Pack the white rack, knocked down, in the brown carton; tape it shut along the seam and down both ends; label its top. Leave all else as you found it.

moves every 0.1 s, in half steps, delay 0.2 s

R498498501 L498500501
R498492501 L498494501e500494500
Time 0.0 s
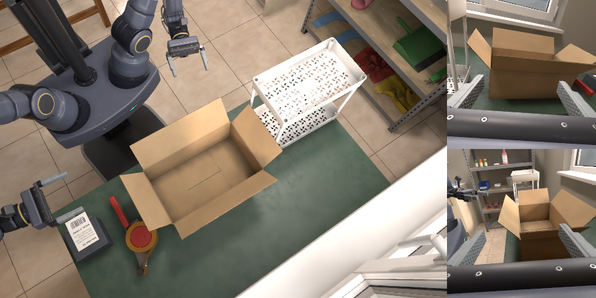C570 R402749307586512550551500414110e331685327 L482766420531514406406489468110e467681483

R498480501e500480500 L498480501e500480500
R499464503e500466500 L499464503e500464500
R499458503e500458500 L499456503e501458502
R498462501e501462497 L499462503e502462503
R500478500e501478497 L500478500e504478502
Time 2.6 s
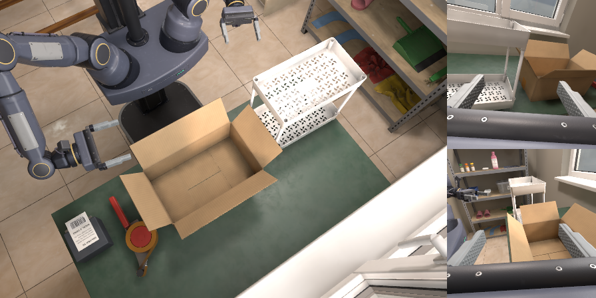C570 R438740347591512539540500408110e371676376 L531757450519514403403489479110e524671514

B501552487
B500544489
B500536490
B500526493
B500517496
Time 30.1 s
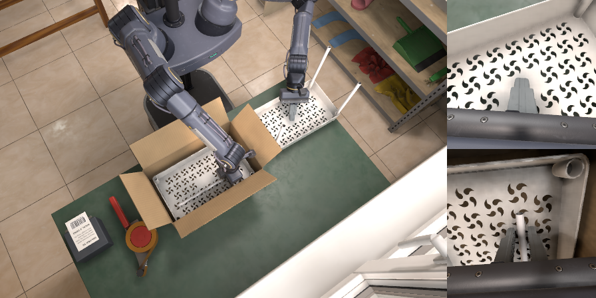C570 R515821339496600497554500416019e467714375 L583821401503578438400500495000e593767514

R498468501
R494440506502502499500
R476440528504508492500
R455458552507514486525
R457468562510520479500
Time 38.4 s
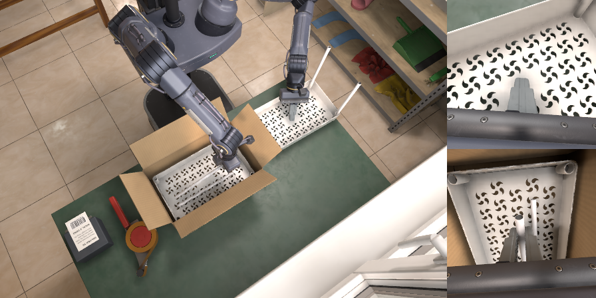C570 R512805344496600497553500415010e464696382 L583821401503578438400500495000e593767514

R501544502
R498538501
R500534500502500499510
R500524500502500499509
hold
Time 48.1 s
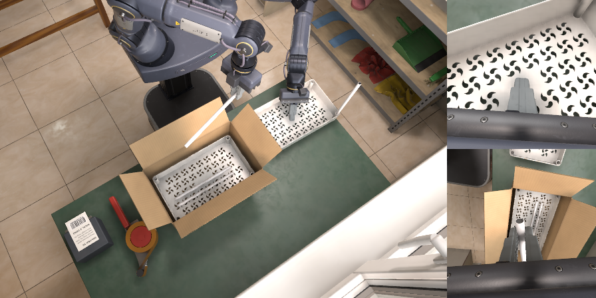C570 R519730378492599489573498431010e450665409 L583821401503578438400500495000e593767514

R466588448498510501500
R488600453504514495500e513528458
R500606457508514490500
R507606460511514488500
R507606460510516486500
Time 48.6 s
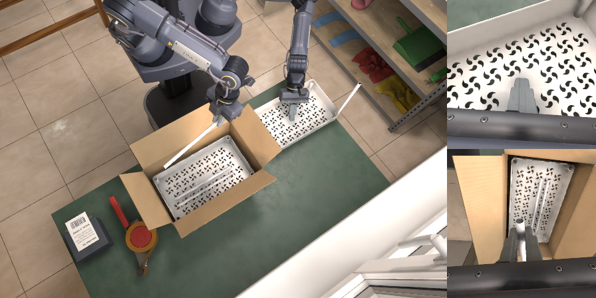C570 R506753362484597484567499426010e449668404 L583821401503578438400500495000e593767514

R508606461508516487500
R507606464508514487500
R506604469508512490500
R504608478506508494500
R504610488502504496500e524560460
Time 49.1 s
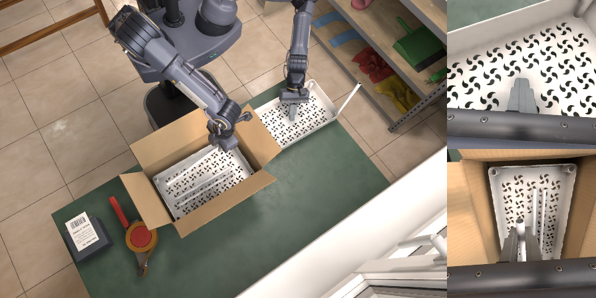C570 R508781352493600495556500417010e455680391 L583821401503578438400500495000e593767514

R501610494501502497500e524560464
R499596498e524554474
R498582501e523548480
R500558500
R500546500
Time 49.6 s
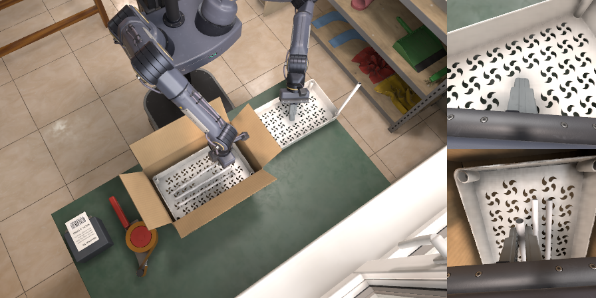C570 R508809350496600498554500416010e462696381 L583821401503578438400500495000e593767514

R500538500
R500534500501500497510
R500522500501500497509
R500510500
hold
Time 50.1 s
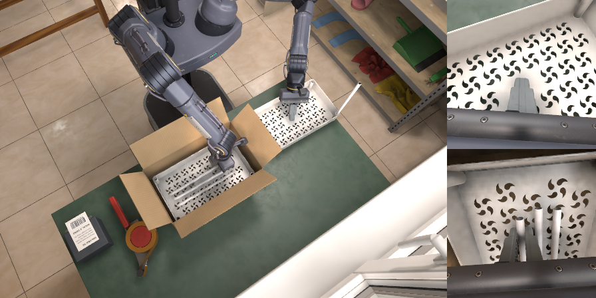C570 R508820350495600497554500416010e466703379 L583821401503578438400500495000e593767514

hold
hold
hold
hold
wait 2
R501500502
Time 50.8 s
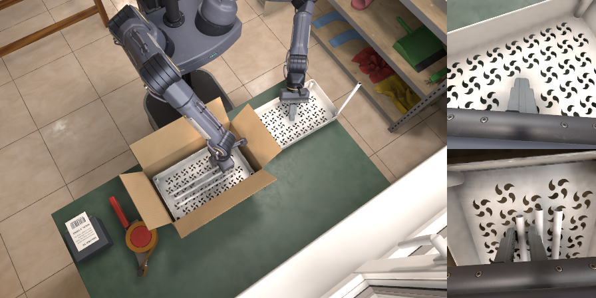C570 R508821350496600497554500416019e466704378 L583821401503578438400500495000e593767514

hold
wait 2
R500466500
R499430503500502500500
R504408509502506499500
R505404518503510498500
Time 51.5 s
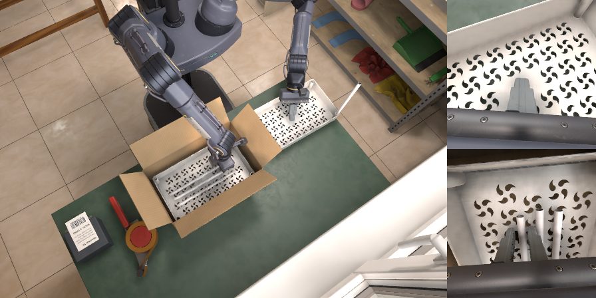C570 R508818350496600497554500416019e465703379 L583821401503578438400500495000e593767514

R514398524504512495500e465440526
R524394529505514489525
R545404528507514486500
R568412527511512481500
R586428524512510478500
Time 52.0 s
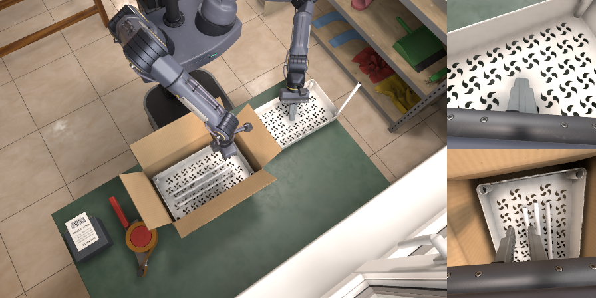C570 R511795354499600499547499412019e457686386 L583821401503578438400500495000e593767514

R598434521511508473500
R602442519510508472500
R606442518512508471500
R605446521512508471500
R606450525511508469500e520520494
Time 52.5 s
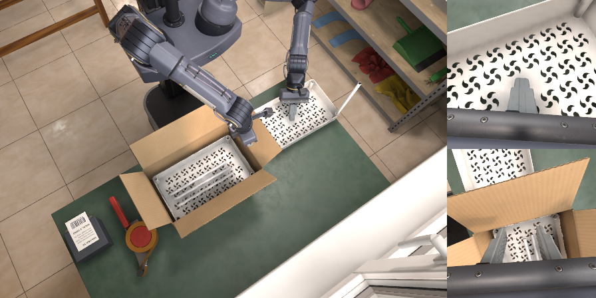C570 R534772361522597508537499407044e458683389 L583821401503578438400500495000e593767514

R609458533511508466500
R609468540511506466500
R610480549510506464500
R609490555511506462500
R604498558509506463500
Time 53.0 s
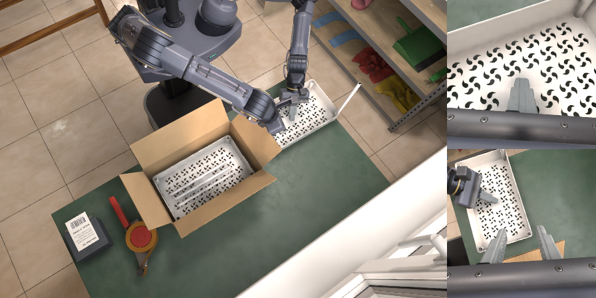C570 R562760369549586515531500405044e464688388 L583821401503578438400500495000e593768514

R600502560509506463500
R603504564509506463500
R602504562509506463500e541560489
R599502562509506463500
R597502558509506463500
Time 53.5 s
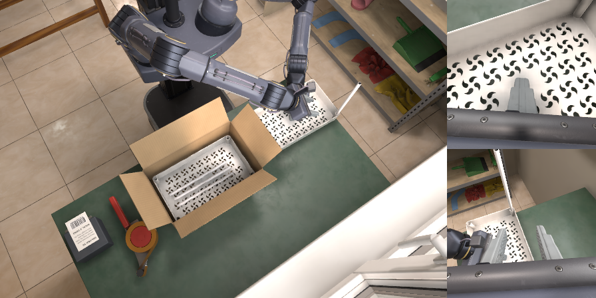C570 R591759385575564519526499403044e474697388 L583821401503578438400500495000e593768514

R600504560509506463500
R597504555508504468500
R581508542504504478500
R560512522502502489500
R552514513501500494500
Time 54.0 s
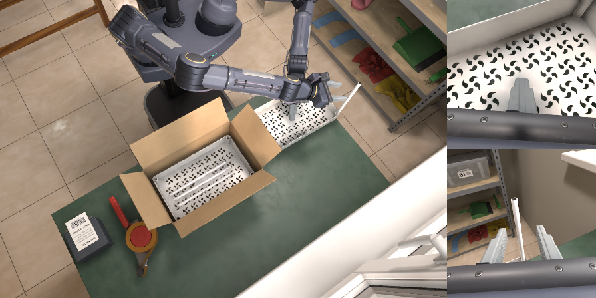C570 R617760401591536519521500402044e488719389 L583821401503578438400500495000e593767514

R545516511501500497460
R529512507499500498460
R510504501499500498460
hold
hold
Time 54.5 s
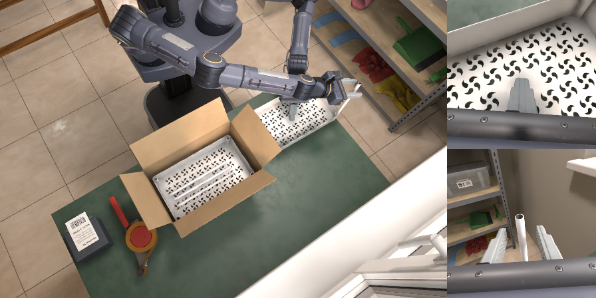C570 R631763406593531519520500402044e499731400 L583821401503578438400500495000e593767514

R497498499500500500469
hold
hold
hold
hold
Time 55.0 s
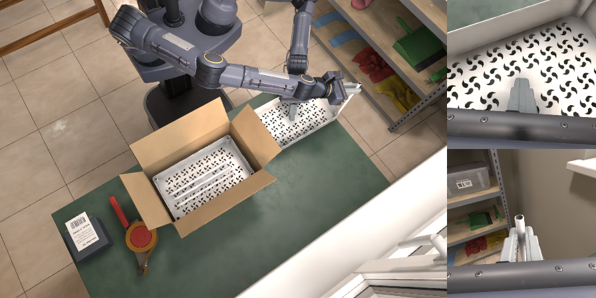C570 R631763406593530519520500402010e499731400 L583821401503578438400500495000e593767514

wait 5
R496496498
hold
hold
R496488498
R497478499
R497470499
R497462499
R496476501
R498482501
R499480503
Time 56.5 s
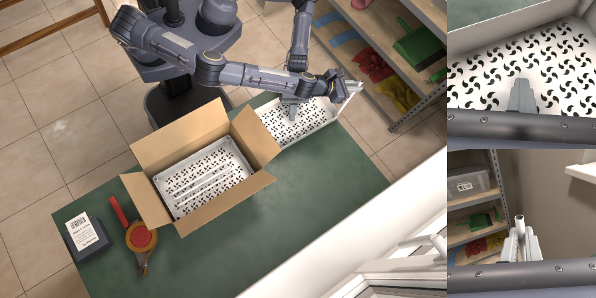C570 R631759405593530519520500402010e499728400 L583821401503578438400500495000e593767514

R498476501
R499464498
R499456498
R498470501
R497488499
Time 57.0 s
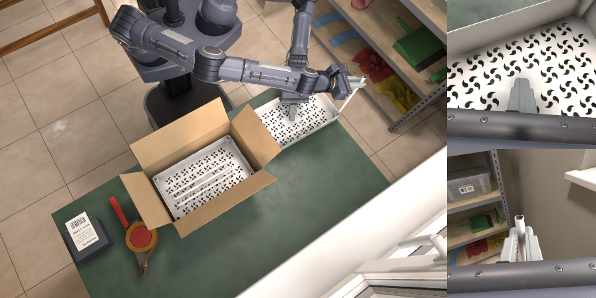C570 R631752405593530519520500402010e499723401 L583821401503578438400500495000e593767514

hold
R499498498
R493494497499500503500
R463476488496498515500
R429456473493496529500e455406487
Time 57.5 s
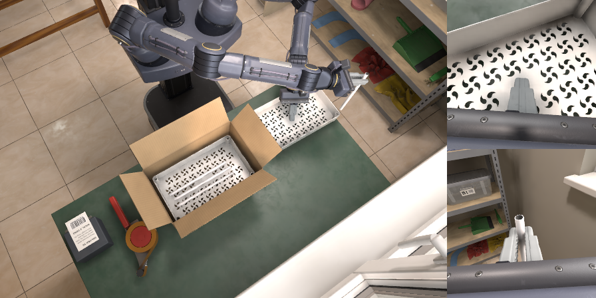C570 R631748405593530519520500402010e498720401 L583821401503578438400500495000e593767514

R410446462493498536500e448398491
R407446461492498539500e450408504
R408446463491496540500e458422513
R406444464491494540500e465436516
R406446464491494537500
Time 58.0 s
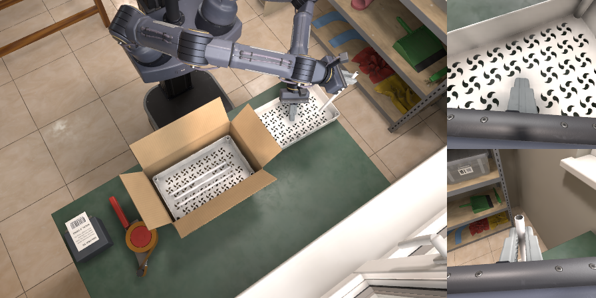C570 R614738399583552518522499402010e488700400 L583821401503578438400500495000e593768514

R405446462491496537500 L498526504
R400458458491494537500 L498506504
R396474459491492537500 L498482504e506488494
R392500457492490534500 L499460506503500501500
R392520461489488531500 L498444511
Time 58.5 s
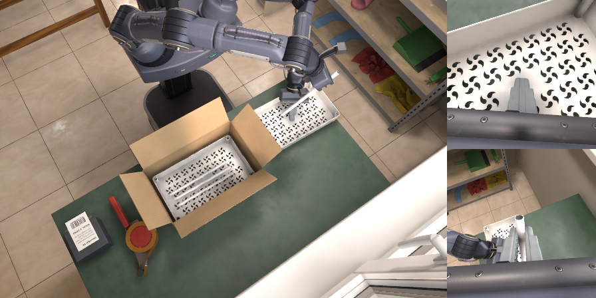C570 R589724388560579516526499404010e480686403 L583821401503579438400500495000e593767514

R396544459491488526500 L502448528496504501500
R401560460491488523500 L507458543491506501500
R407566461492486520500 L512472557488506501500e482488577
R410566462492486520500 L511478560487508499500e475492582
R411568463493488519500 L512480562488508501500e471490579
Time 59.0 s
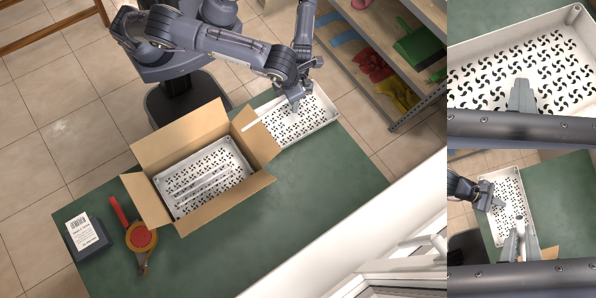C570 R563731377536592513536499407010e469680399 L584810407501578437400499497000e594760521

R412570465493490519500 L512480562488508501500
R413572467492492517500e468502481 L511480563487508502500
R413574467492492517500 L511482563487508502500
R416576472492492517500 L509482561488508501500
R418578475491494516500 L511480560488510501500
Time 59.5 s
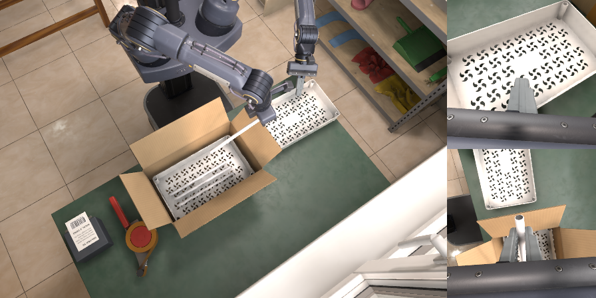C570 R540750367519598509545500411010e459679395 L588805423496570429400499504000e585757543

R420580477491494516500 L513480563486510500500e441528559
R418580475493494514500 L512480564486508500500e436536555
R422580477492494513500 L509482561488508501500e441534544
R425584478492496513500 L509482561488510501500
R438592483493496512500 L511480563488510501500
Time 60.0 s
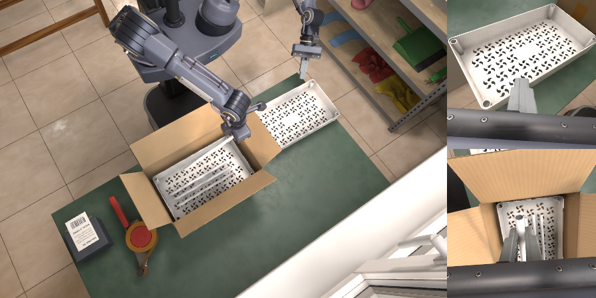C570 R519771360504600503551500414010e453679391 L592800440490561421401499512000e571760559

R455600487496498508500 L510482558488508501500
R474604493498498504500e525546469 L506488534493504500500
R486604497e529554468 L501496512
R494596499498500501500e530554473
R497576499 L498500501
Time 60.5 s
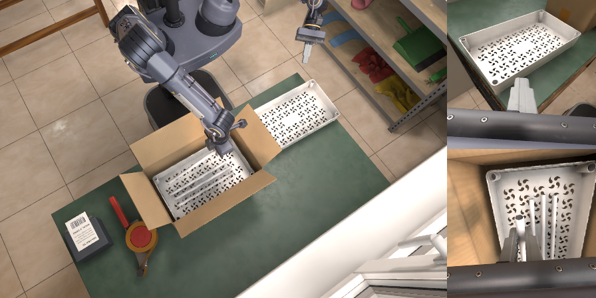C570 R505796355496600498554501416010e456686385 L594795454484553417402500519000e559766567

R498554501
R499542503
R498538501
R497534499501500497510
R498522501501500497509
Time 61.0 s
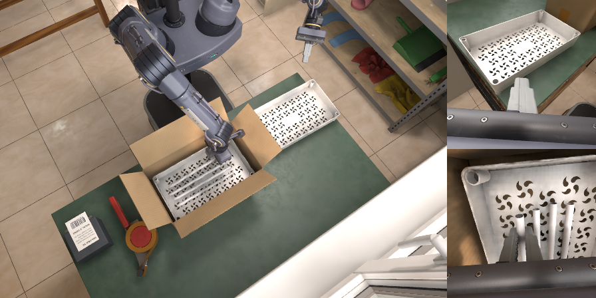C570 R505815355494600497554500416010e463698381 L595795454484553417402500519000e558766567

R498508501
hold
hold
hold
hold
hold
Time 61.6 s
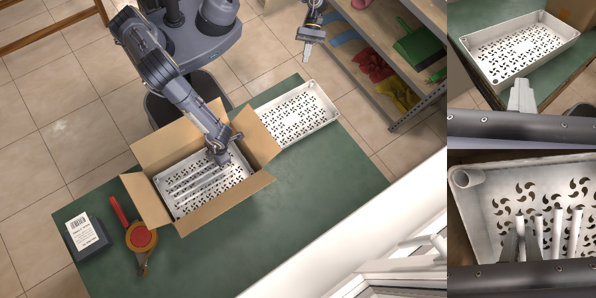C570 R505820355495600497554500416010e464701380 L595795454484553417402500519000e558766567

hold
hold
hold
hold
R498500501
hold
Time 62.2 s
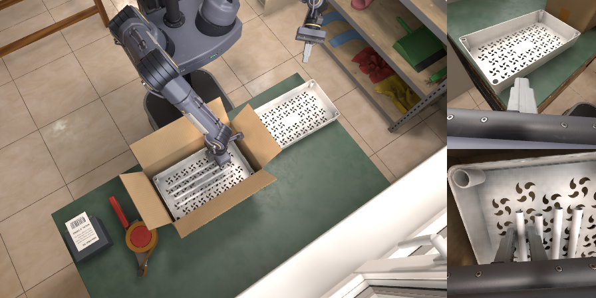C570 R505821355495600497554500416019e464701380 L595796454484553417402500519000e558766567

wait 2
R499466503
R502432506500500500525
R512414518500502500500
R524416532
R539414544498504501500e501452538
R546414554498506504500
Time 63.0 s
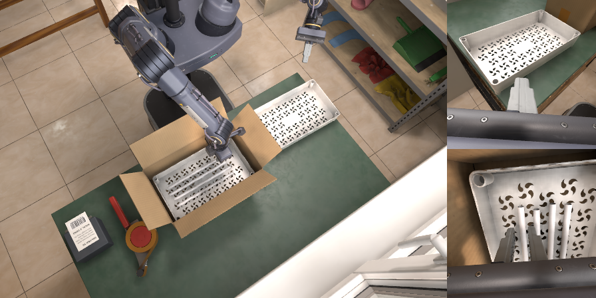C570 R506809357495600497553500415019e462693383 L594795454484553417402500519000e558766567

R548416557499506503500
R548416557499504503500
R547418555499504503500
R548416557499506503500
R549414556
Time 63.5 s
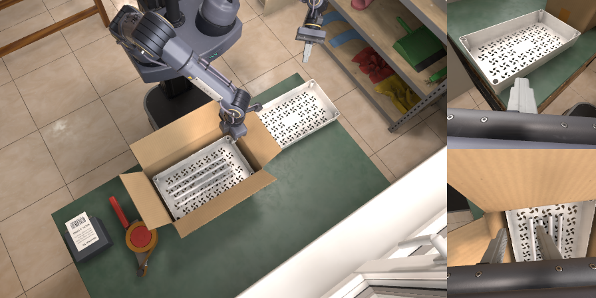C570 R518787370493600496550500413044e463681395 L595796454484553417402500519000e558766567

R548420557500502500500e509482532
R553436561502502496500
R560456565503500493500
R566502567502498492500
R566540567500496493500
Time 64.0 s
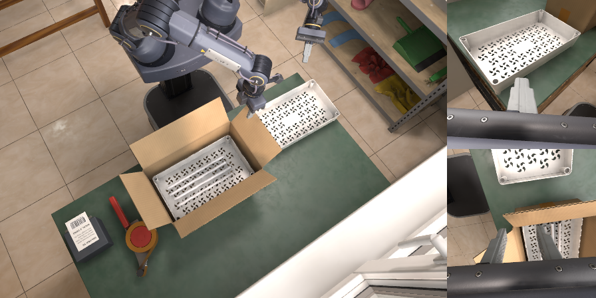C570 R532766386493600496547500412044e466675405 L595796454484553417402500519000e559766567

R565564565498496494500
R562568560
R560570561499498496500e564546520
R559568559498498494500e562550521
R560570561498496494500
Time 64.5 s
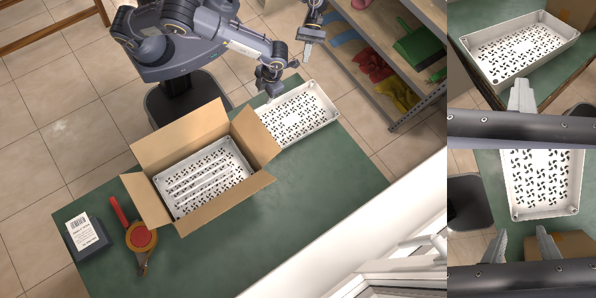C570 R548774402498600496549498413044e481682411 L595796454484553417402500519000e559766567

R560572561498496494500
R562570560498496494500
R557566556497498495500
R532538534
R509512513
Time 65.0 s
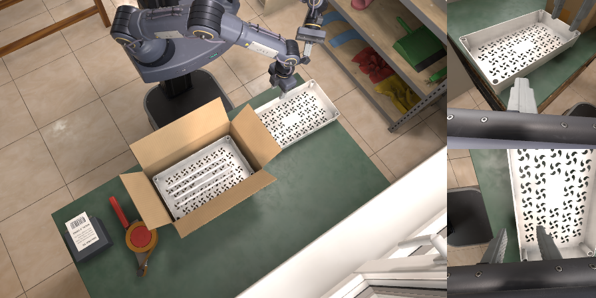C570 R566795419502600495551495414044e497696419 L595796454484553417402500519000e559766567

hold
hold
hold
hold
R497526499
R500552500
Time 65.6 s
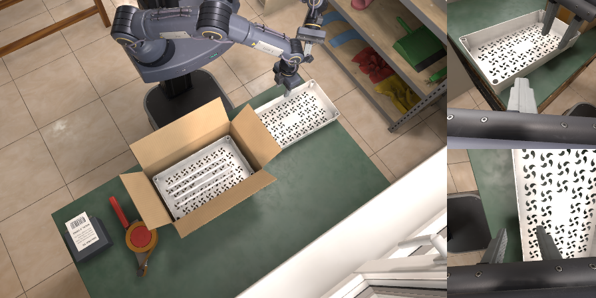C570 R571800424503600494551493414044e502701423 L595796454484553417402500519000e559766567

R500554500
R499540498
R499534498
R497532499502500499460
R497520499502500499460
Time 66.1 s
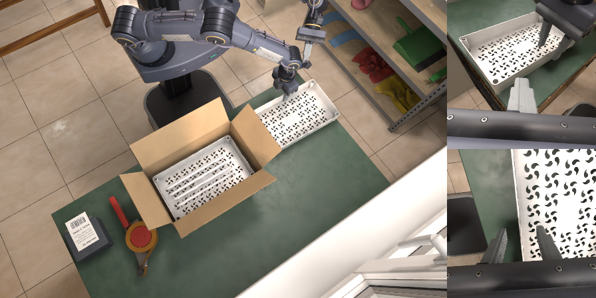C570 R571810423503600494551493414044e504707423 L595796454484553417402500519000e559766567

R497508499500500500460
hold
R498498501500500500470
hold
hold
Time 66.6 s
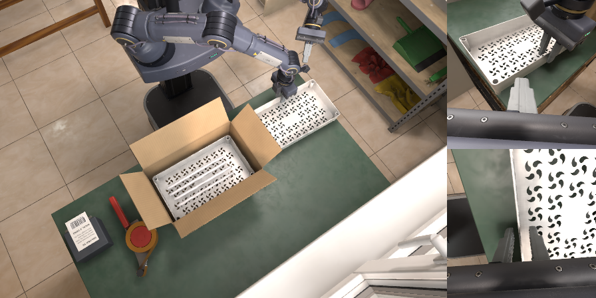C570 R571815423503600494551494414023e506711423 L595796454484553417402500519000e559766567

hold
hold
R497498499499500498500
hold
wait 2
R498478501e494490494
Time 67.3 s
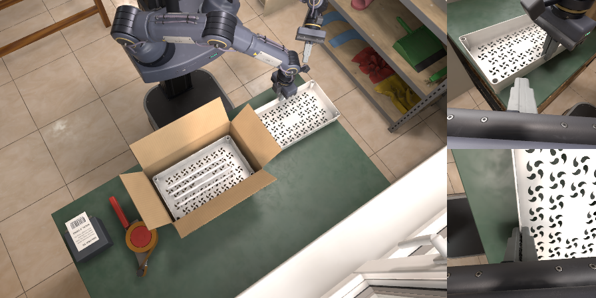C570 R571815423503600494551494414002e506711423 L595796454484553417402500519000e559766567

R498458501
R501432502
R502416503
R505400504
R506392506
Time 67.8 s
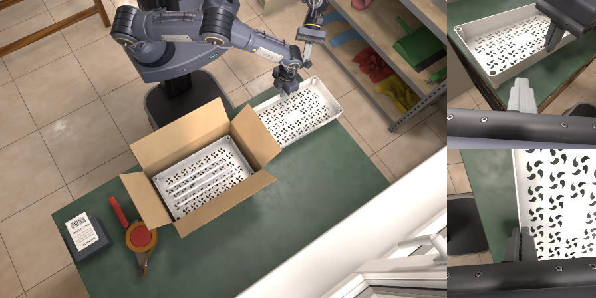C570 R572805423504600494551493414002e503706422 L595796454484553417402500519000e559766567

R504388507
R503386505
R501388502e479464504
R500388500e481470503
R495388496e480470506
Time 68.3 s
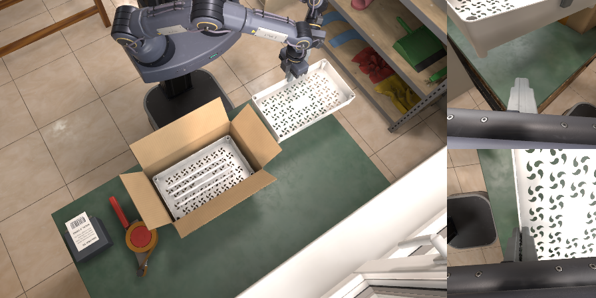C570 R573777424504600494551493414002e497694425 L595796454484553417402500519000e559766567

R487394494e477470506
R464410476e462458489
R438440457
R421466442500500500500
R410486437
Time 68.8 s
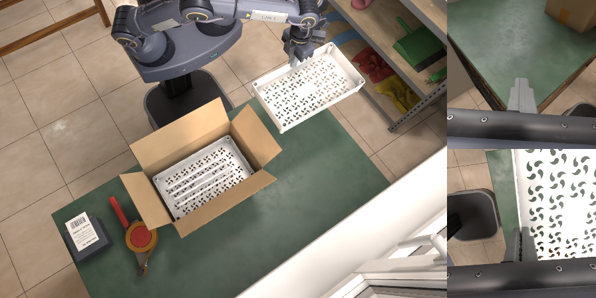C570 R569752421504600494551493414002e490684424 L595795454484553417402500519000e559766567

R409498436
R409500436
R409498436
R409498436500498500500
R409498436e428480471
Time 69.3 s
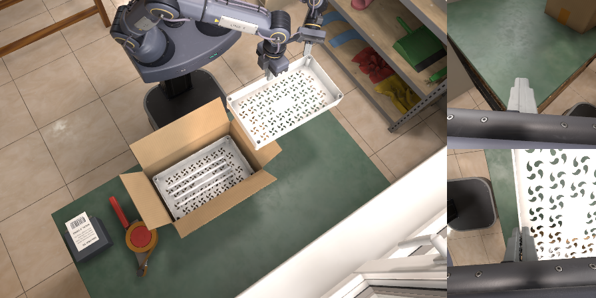C570 R546749404504600495552494415002e470671415 L595796454484553417402500519000e559766567

R409498436 L496498493498502501540
R409498436 L486496457496506501540
R409498436499500503500 L474492418491510501540
R411498435 L467490397489514502540
R408498434500500500500 L468490394489514502540
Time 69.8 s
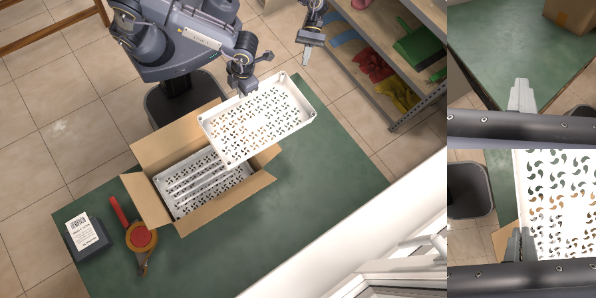C570 R523749387504600495553494415002e450666409 L593795448482551416402500522000e561767565

R409498436 L469488396489514502540
R410498437 L470488397489514502540
R412506436501498502500 L469490396489514502540
R413516438 L469490396488512501540
R427536448502500503500 L468490399488512501540
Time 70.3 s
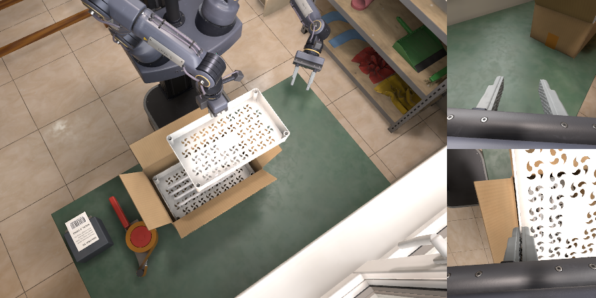C570 R499749369503600496553495415002e435663408 L585793420469542415406500534060e577773546

R442552460505500504500 L469488400489512502529
R454566468505500504500e500522464 L468490399489514502500
R461566473505500504500 L472490403489512502500
R476542485 L479492440491508501500
R489512495 L492496481
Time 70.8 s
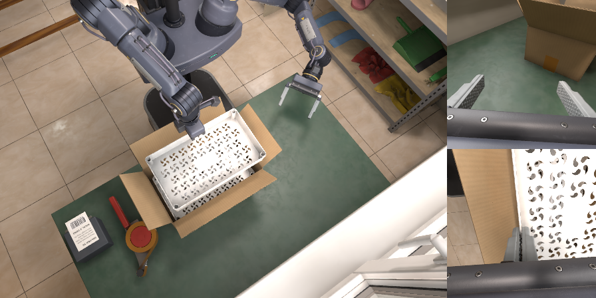C570 R483762357500600500554501416002e430666403 L578791392458533416411503546110e586779521

hold
R499496503
L498498501
hold
hold
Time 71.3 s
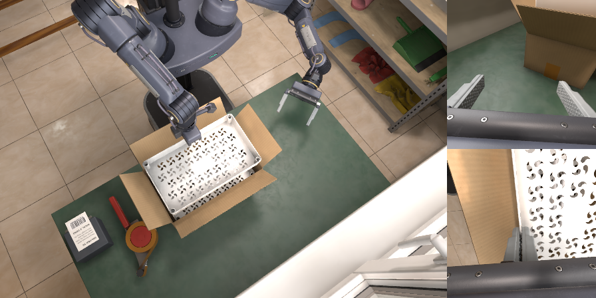C570 R481766356499600501554502416002e430668400 L576790387456531416412504548110e587781513

R498498501
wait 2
R500530500500500500500 L489496462496504501500
R500560500 L478492423494510502500
R500576500503500501500 L471492402491512501500
R498568501 L472492403489512502500
R498556504500500500500 L472490408489512502500
